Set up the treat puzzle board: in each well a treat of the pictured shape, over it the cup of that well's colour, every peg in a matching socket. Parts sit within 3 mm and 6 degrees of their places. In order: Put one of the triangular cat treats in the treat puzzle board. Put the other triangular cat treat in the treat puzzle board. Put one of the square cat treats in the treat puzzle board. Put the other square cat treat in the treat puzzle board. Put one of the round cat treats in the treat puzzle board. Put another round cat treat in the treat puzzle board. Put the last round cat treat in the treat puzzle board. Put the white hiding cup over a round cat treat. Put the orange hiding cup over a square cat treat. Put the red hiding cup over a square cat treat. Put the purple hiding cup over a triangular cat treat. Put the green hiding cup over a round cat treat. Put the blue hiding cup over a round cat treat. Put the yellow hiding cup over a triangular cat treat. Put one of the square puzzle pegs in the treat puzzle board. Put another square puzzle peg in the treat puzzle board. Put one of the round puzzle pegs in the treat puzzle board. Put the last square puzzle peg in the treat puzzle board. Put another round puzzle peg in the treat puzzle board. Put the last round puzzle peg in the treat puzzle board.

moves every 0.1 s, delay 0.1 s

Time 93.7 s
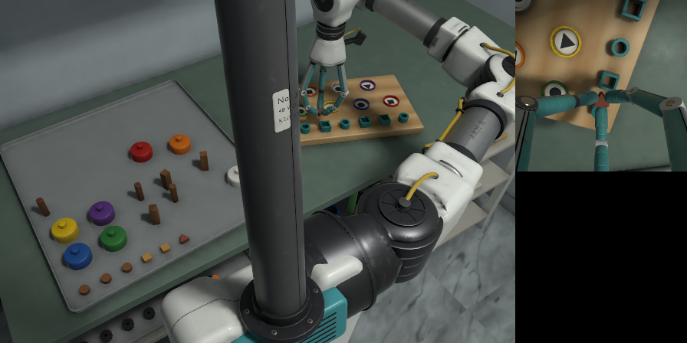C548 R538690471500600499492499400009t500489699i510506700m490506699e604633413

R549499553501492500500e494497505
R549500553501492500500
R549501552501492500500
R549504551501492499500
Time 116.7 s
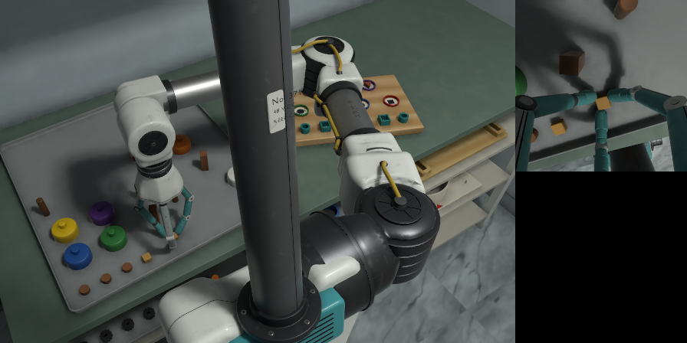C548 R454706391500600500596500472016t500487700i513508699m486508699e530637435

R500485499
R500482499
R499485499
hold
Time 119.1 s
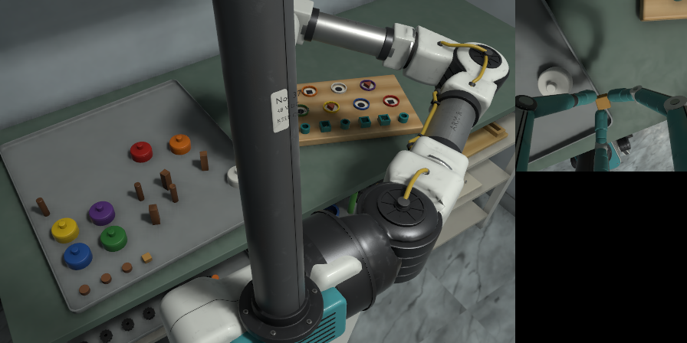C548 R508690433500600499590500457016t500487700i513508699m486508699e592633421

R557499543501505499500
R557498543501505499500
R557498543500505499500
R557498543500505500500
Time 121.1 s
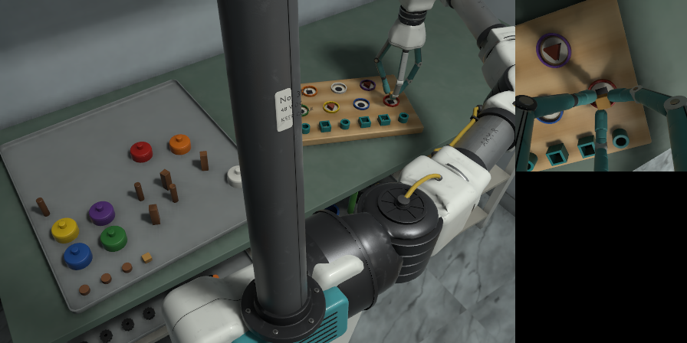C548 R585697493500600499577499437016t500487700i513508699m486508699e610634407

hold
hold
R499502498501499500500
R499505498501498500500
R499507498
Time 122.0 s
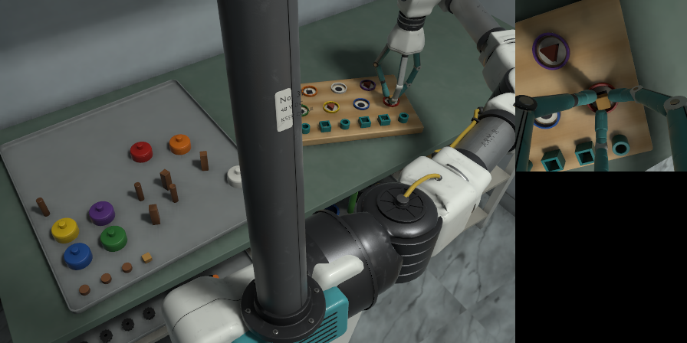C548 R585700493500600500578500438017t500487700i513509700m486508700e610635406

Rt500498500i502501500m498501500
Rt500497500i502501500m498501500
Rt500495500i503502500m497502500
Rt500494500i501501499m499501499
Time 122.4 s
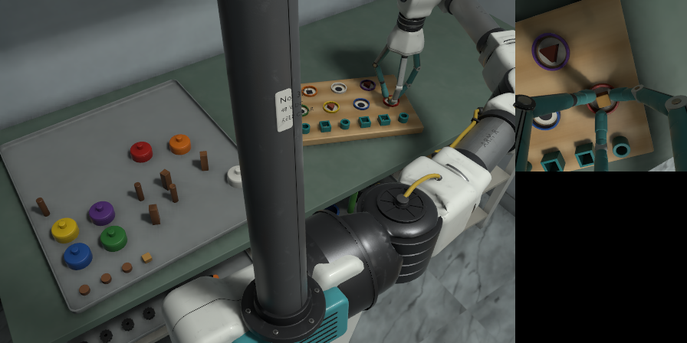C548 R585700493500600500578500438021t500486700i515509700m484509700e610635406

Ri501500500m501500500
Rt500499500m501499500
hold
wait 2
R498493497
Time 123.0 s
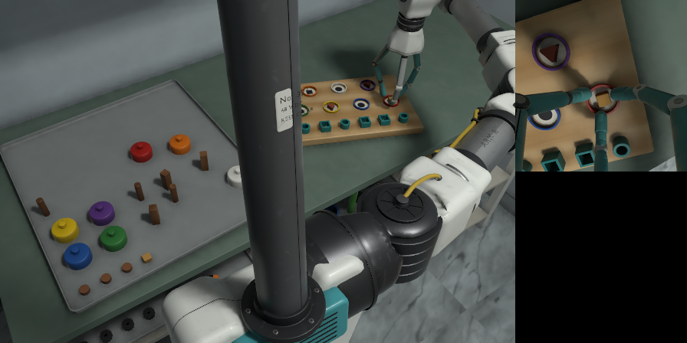C548 R585700493500600500578500438025t500480700i516510700m484509699e610635406

R495486494t500497500i503501500m498501500
R484480485m497502500
R471476475t500498500
R458478465
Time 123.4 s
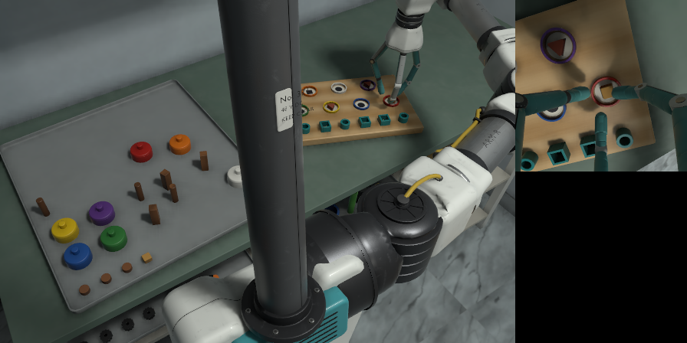C548 R581696490500600500578500438031t500478700i519511700m481511699e612634405

R450482458500501500500
R445488454
R443492453e504498496
R443495452e501497499
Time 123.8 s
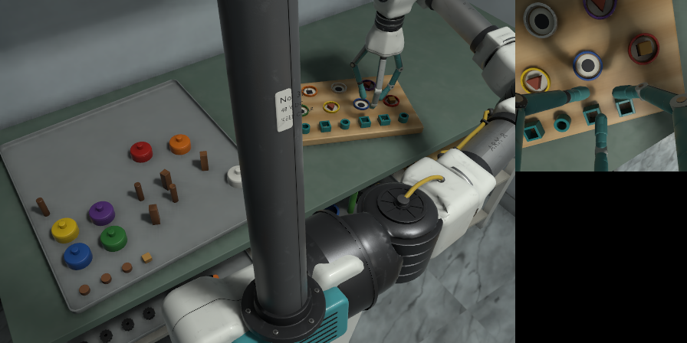C548 R564691477501600501578500437031t500478700i519511700m481511699e614634403

R443497452
R442498451499501501500
R442499451
R442499451
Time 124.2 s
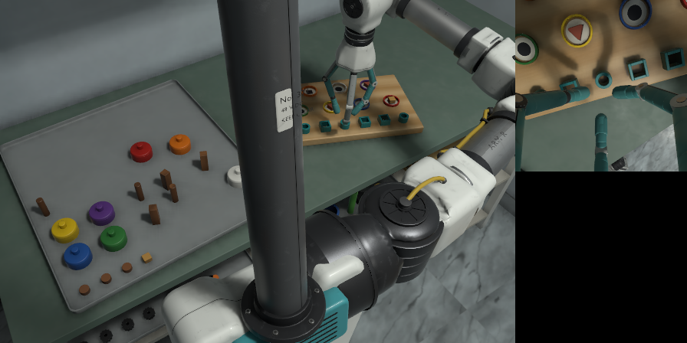C548 R548691464501600501578500437031t500478700i519511700m481511699e613633403

R442499452
R443499452499501500500
R443499452e478498521
R443499452
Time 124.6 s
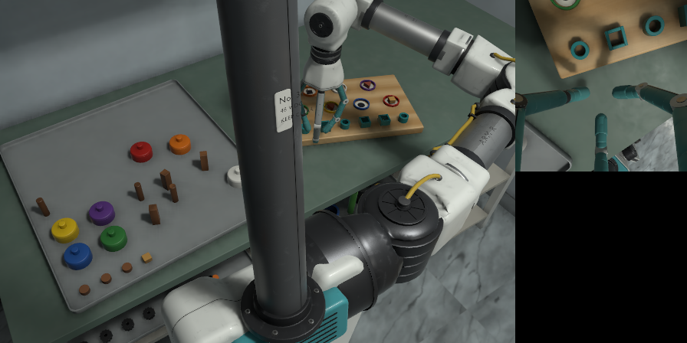C548 R527691447501600501577500436031t500478700i519511700m481511699e607633410

R442498452
R442499452
R442499451500501501500
R443499451
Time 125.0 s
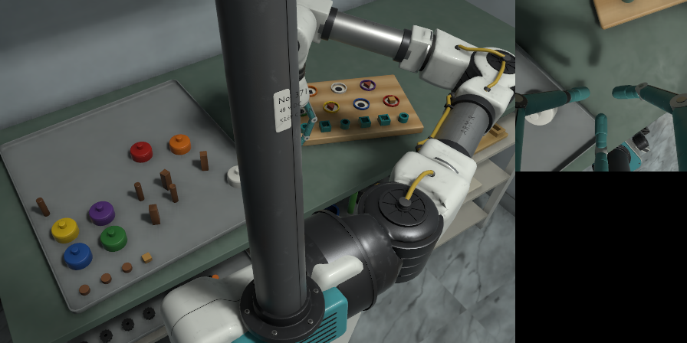C548 R511691434501600501577500436031t500478700i519511700m481511699e598632417

R443499451e449498528
R443499452499501500500e445495527
R443499452e439497526
R443499452e435497523
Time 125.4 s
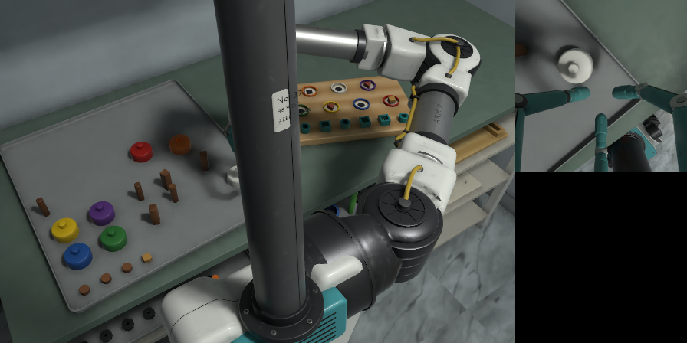C548 R490691417500600501576500435031t500478700i519511700m481511699e576631429

R443499451e431497519
R442499452500501501500
R442499451
R443500452
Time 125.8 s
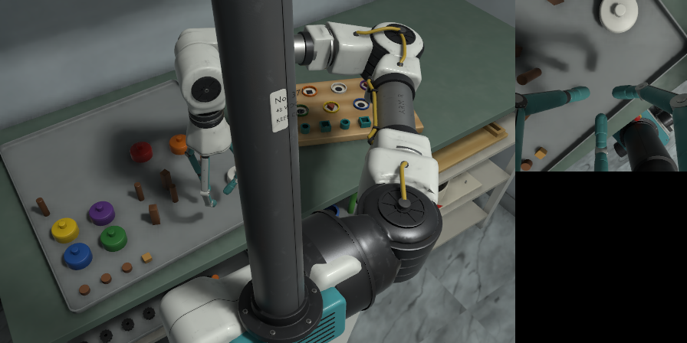C548 R474691404501600501575500434031t500478700i519511700m481511699e558630434

R443502452
R444504453500501500500
R446507454
R452510459
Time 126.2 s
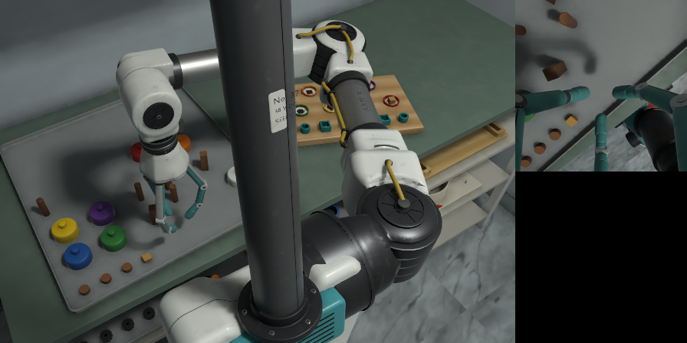C548 R453693388501600501575500434031t500478700i519511700m481511699e527629435

R460513465
R473514476
R484513486e485505496
R493509493
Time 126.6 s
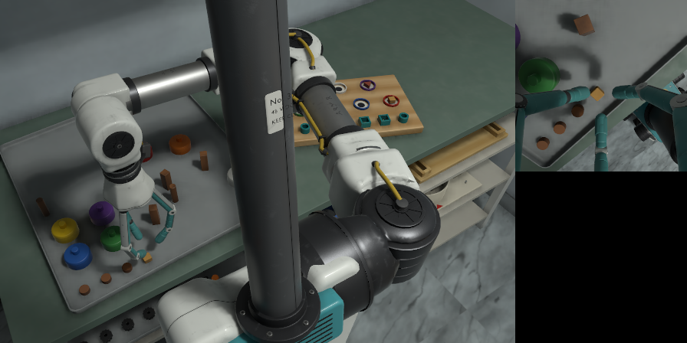C548 R443696379501600501575500433031t500478700i519511700m481511699e514631432

hold
hold
hold
hold
R500505498
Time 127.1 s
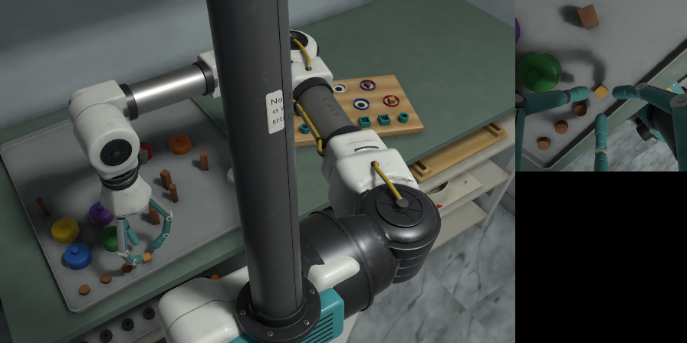C548 R442698378500600500575500433031t500478700i519511700m481511699e512631431

R500511498
R500516498
R500518499
R500515499
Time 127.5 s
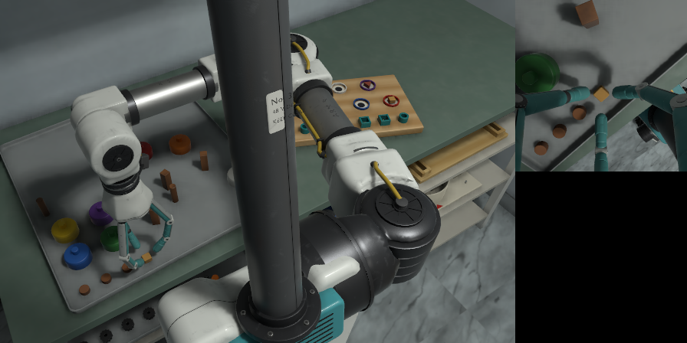C548 R442703378500600500575500433031t500478700i519511700m481511699e512634431

R499511499
R499507498
hold
hold
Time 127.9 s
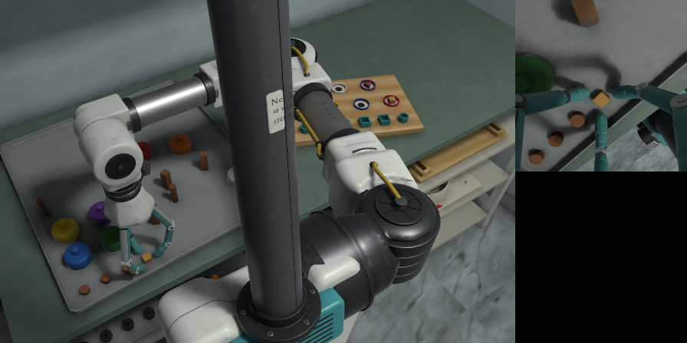C548 R442706378500600500575500433031t500478700i519511700m481511699e512635431

R500500499
Rt500504500i497499500m502499500
Rt500506500i495498500m504498500
Rt500506500i495497500
Rt500506500i496497500m504498500
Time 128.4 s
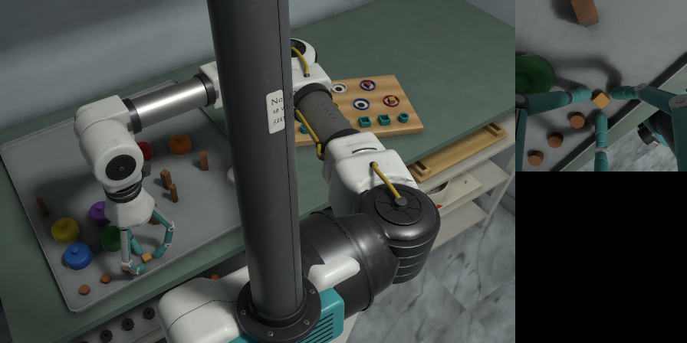C548 R442706378500600500575500433024t500483700i516509700m483510699e512636431

Rt500506500i496497500m504497500
Rt500506500i495497500m504497500
Rt500501500i495497500m500499500
Rt500503499i497498499m503498499
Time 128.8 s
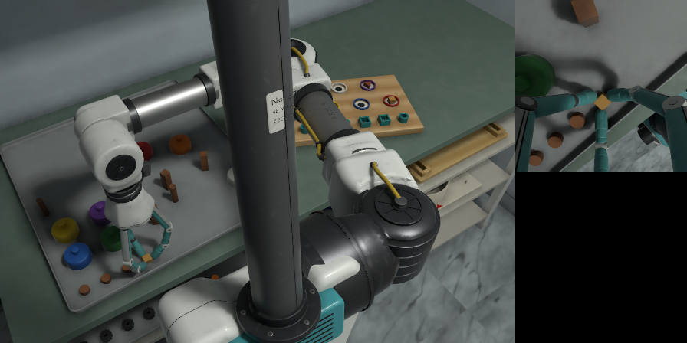C548 R442706378500600500575500433015t500488700i512507700m486508700e512636431

hold
Ri498499498
hold
hold
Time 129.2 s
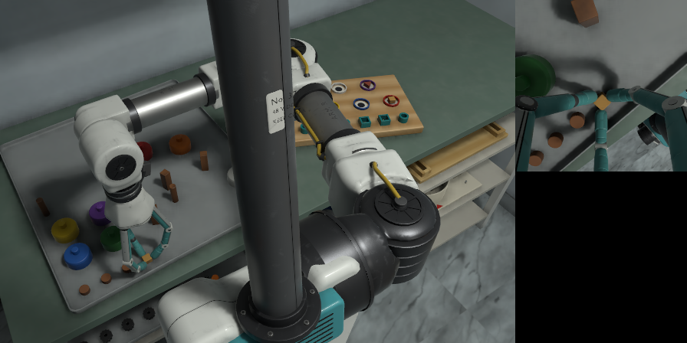C548 R442706378500600500575500433015t500488700i512507700m486508700e512636431

R500493499
R502485502
R508474510500501500500
R516466521500502500500
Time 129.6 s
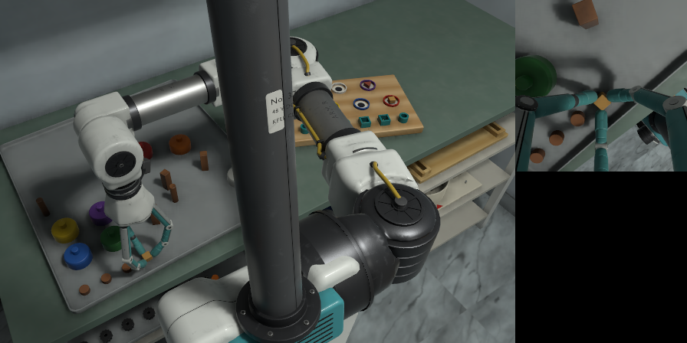C548 R443704379500600501575500433015t500488700i512507699m486508700e513635431

R525465534500504500500
R533468545500505500500
R538476552500506500500
R541483556500506500500
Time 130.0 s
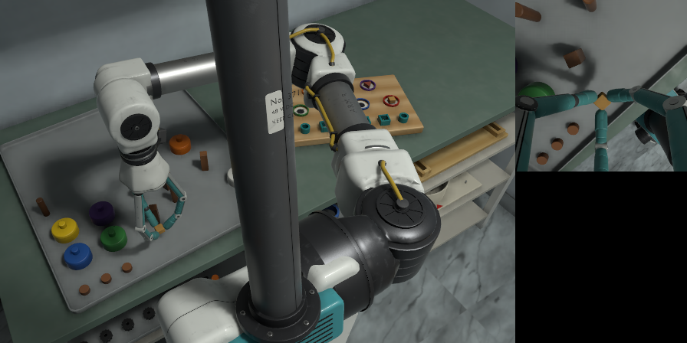C548 R452693392500600500571500430015t500488700i512507699m486508700e529629435

R542489557500506500500
R543494557500506499500
R543497558500506499500
R543499558500506499500
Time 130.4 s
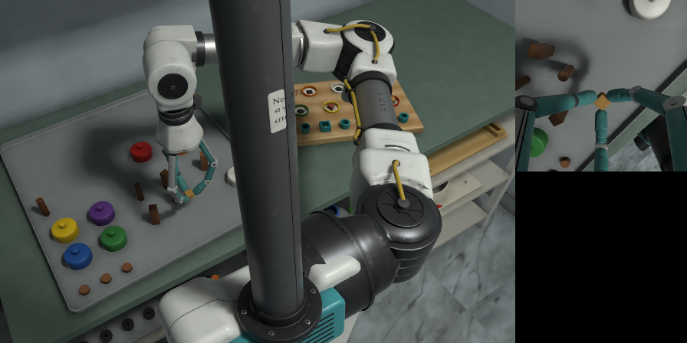C548 R464690409500600500567500426015t500488700i512507699m486508700e546630436

R543499558501506500500e557500490
R543499558501506500500
R543498558501506500500
R543499559501506500500
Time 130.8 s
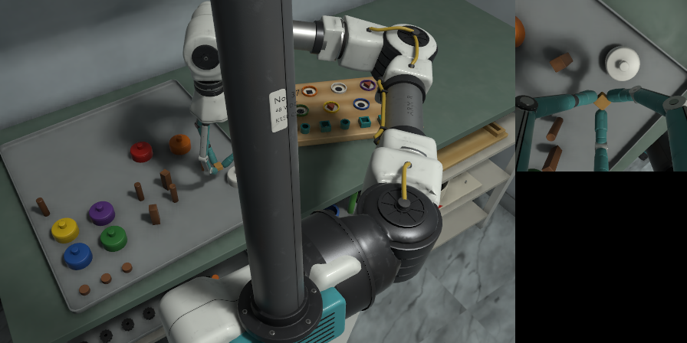C548 R480690430499600500561500421015t500488700i512507699m486508700e568630432

R543499559500506499500
R543499558500506499500
R543498558501506499500
R543499558501506500500
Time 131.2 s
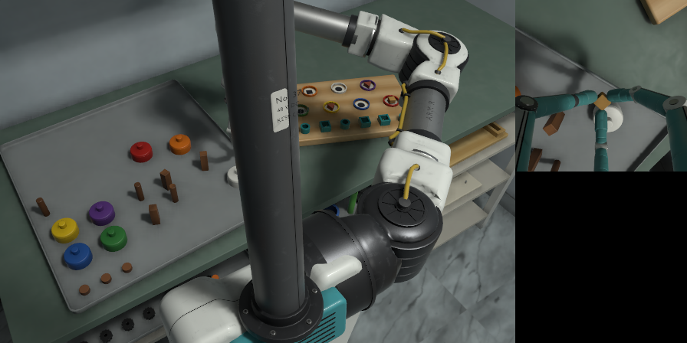C548 R494690449500600499556499417015t500488700i512507699m486508700e579631428

R543499558501506500500
R543499558501506500500
R543499558501506500500e511498495
R543499558501506499500
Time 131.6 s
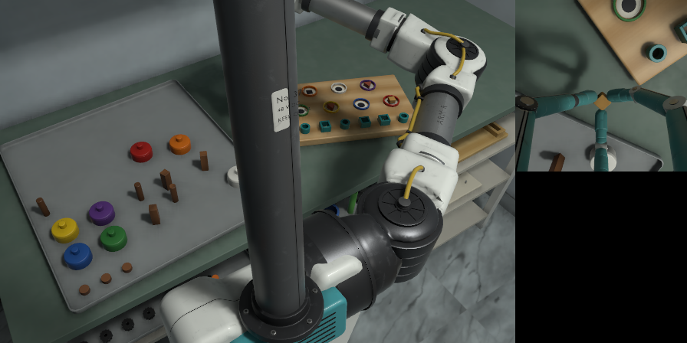C548 R508690468499600499550499413015t500488700i512507699m486508700e585632425

R543499559501506499500
R543500558501506500500
R542504557501506500500
R541507555501506500500
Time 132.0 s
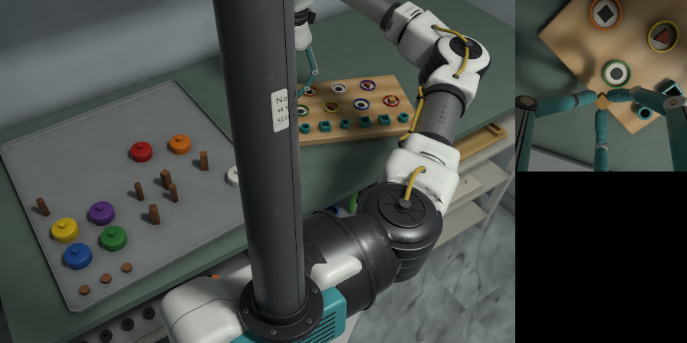C548 R522691488499600499544499410015t500488700i512507699m486508700e585631425

R536510549501506499500
R530512539501505499500
R520513526
R512513514502502499500
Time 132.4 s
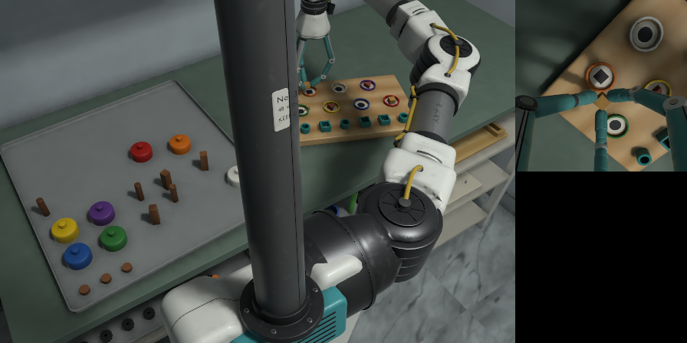C548 R532695502500600499539499408015t500488700i512507699m486508700e581632427

hold
R501504501501501500500
R500500499501501500500
hold
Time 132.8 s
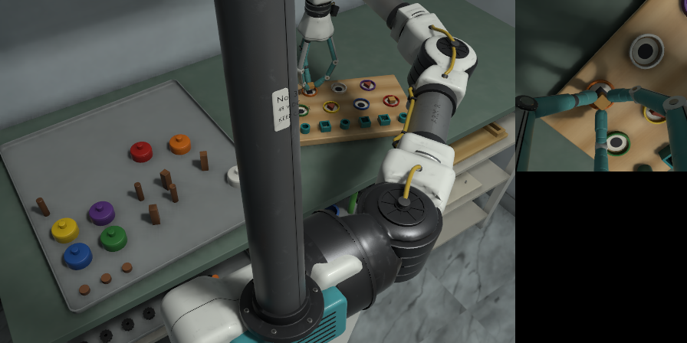C548 R534697504500600500538500408015t500488700i512507699m486508700e581633427

hold
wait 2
R499502500
R499504500500499500500
R499506500
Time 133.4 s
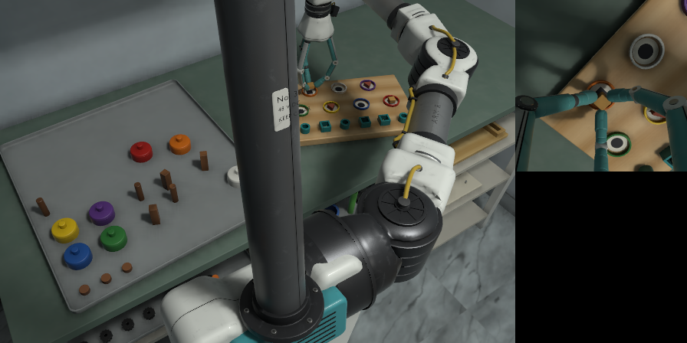C548 R534698504500600500538500407015t500488700i512507699m486508700e581633427

R499506499t500502499i498499500m503499499
Rt500501500i499500500m501500500
R499502498t500499500i501500500m499500500
Rt500498500i501500499m498500500
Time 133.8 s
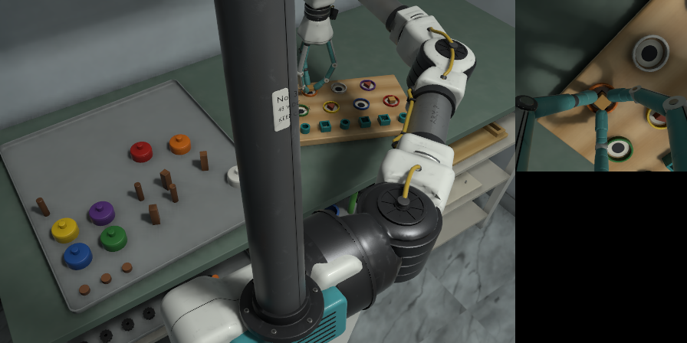C548 R534700504500600500538500408016t500488700i513507700m486509700e581634427

Rt500498500i502501500m498501500
Rt500497500i502502500m498501500
Rt500494500i504503500m497502500
Ri502501500
